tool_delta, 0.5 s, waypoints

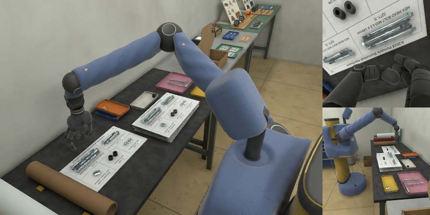R -390 825 967, -3 100 5, -85 1 -53, 7, tips 0 30 120, 15 59 178, -15 58 178. Base. Camera 881, -1 55 83, 100 2 0

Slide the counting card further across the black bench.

R481510502500497432499t500502503i500500500m500501500 B500500500
